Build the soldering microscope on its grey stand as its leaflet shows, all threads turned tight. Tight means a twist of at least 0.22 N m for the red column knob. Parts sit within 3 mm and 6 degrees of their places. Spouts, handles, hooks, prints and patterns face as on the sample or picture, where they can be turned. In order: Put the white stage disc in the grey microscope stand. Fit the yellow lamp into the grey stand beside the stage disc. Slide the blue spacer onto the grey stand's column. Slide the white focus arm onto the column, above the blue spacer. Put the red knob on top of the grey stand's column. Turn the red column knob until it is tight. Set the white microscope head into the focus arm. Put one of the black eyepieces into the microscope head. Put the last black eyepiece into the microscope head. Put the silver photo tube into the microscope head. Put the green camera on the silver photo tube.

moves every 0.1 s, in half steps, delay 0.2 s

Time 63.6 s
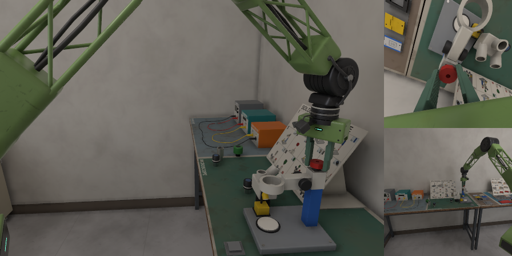C517 R584580400500600500437500577035e492453368

hold
hold
R499498502500490500510
R500498500500476500500
R500500500500452500500
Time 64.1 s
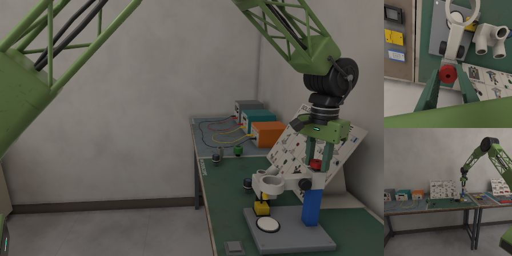C517 R584580400500600500449500586035e492453369

R500502500502430501500
R499500502502420501500
R500498500500418500500
R500500500500418500500
R500502500500418500500
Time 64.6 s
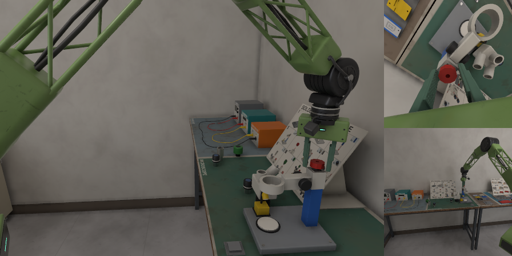C517 R583580400500600501411499545045e492453368

R500500500501418498500
R500498500501418498500
R500500500500418500500
R500502500500418500500
R500500500500418500500
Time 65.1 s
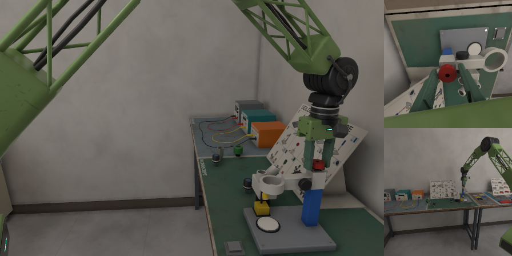C517 R584580400500600501405500469045e492453368

R500498500500418500500
R500500500500418500500
R500502500500418500500
R500500500500418500500
R500500500500418500500
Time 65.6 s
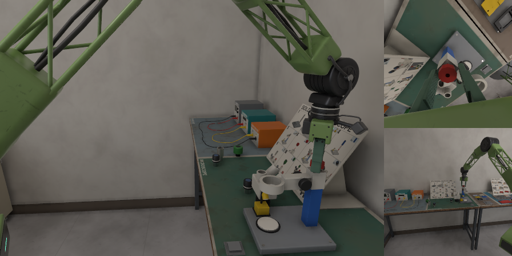C517 R583580400500600501455500411045e492453368

R500500500500418500500
R500500500501418498500
R500500500501418498500
R500498500500418500500
R500500500498418499500
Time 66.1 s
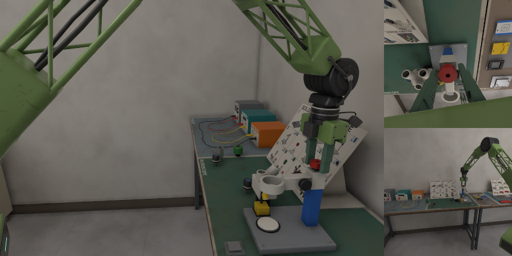C517 R584580400500600501531501405045e492453368

R500502500500418500500
R500500500500418500500
R503500499500418500500
R500500500500418500500
R498500499500418500500
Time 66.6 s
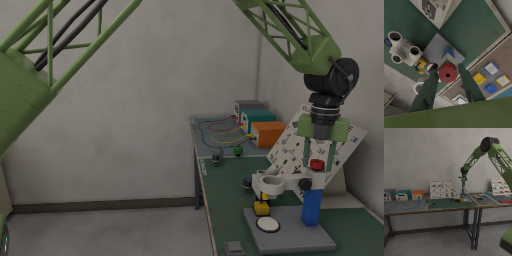C517 R584580400500600500589500454045e492453368

R500500500500418500500
R500500500501418498500
R500500500501418498500
R500500500500418500500
R500500500500418500500
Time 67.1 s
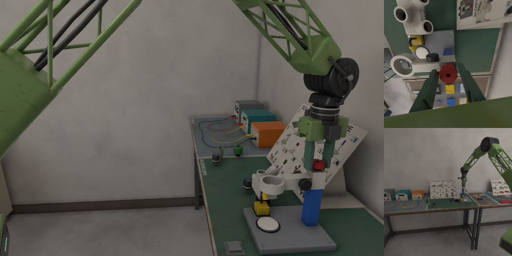C517 R584580400500600501595500530045e492453368

R500500500500418500500
R500500500500418500500
R502502501500418500500
R500500500501418498500
R500498500501422498500
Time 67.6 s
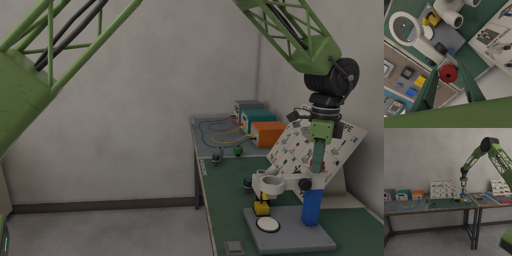C517 R584581400499600500546500589045e492453368

R500498500500436500500
R500502500500454500500
R500500500500476500500
R500498500500492500500
hold
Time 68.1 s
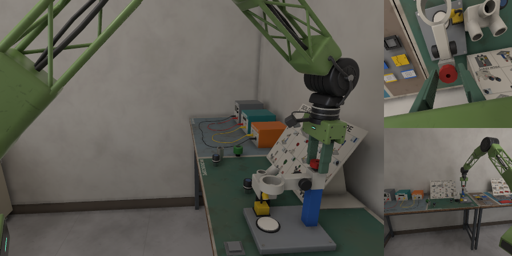C517 R584580400500600501489499599045e492453368

hold
R500500500500510500477
R500500500500524500500
R500500500500548500500
R500500500500570500500
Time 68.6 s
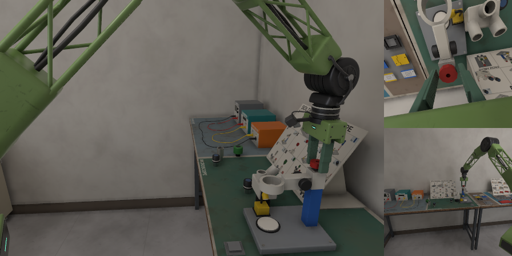C517 R584580400500600501493499600042e492453368

R500500500500580500500
R500500500500582500500
R500500500500582500500
R500500500499582502500
R498500499499582502500
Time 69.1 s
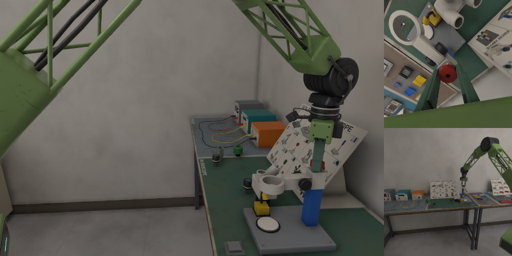C517 R584580400500600501558499582035e492453368

R498500499500582500500
R498500499500582500500
R498500499499584502500
R498500499499584502500
R498500499500582500500
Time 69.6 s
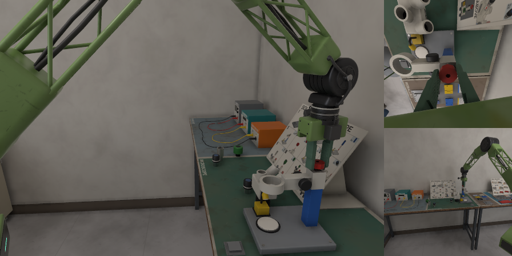C517 R584580400500600500598499518035e492453369

R498500499501582503500
R498500499501582503500
R498500499500582500500
R498500499499582502500
R498500499501582503500
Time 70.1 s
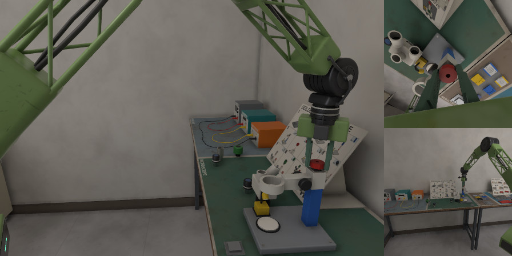C517 R584580400500600500582500443035e492453369

R498500499502582501500
R498500499502582501500
R498500499502582501500
R498500499502582501500
R498500499502582501500
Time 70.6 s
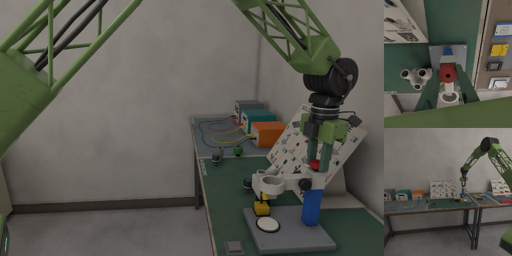C517 R584580400500600500518500402035e492453369

R497500501502582501500
R497500501502582501500
R498500499502582501500
R498500499502582501500
R498500499502582501500
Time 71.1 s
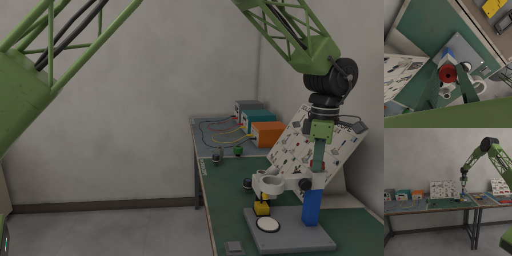C517 R584580400500600500444500417035e492453369

R497500501502582501500
R497500501502582501500
R497500501502582501500
R498500499500584500500
R500500500500584500500
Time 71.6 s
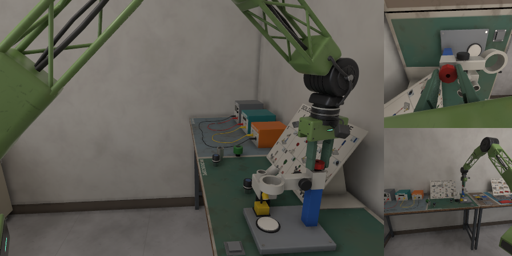C517 R584581400500600500402500481035e492454369

R500500500500582500500
R500500500500582500500
R500500500500582500500
R500500500500578500500
R500500500500564500500
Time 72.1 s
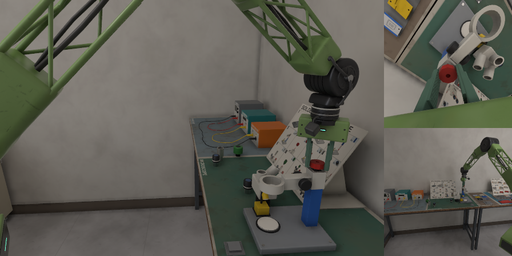C517 R584581400500600500417500556035e492454369

R500500500500548500500
R500500500500526500500
hold
hold
R500500500500490500510
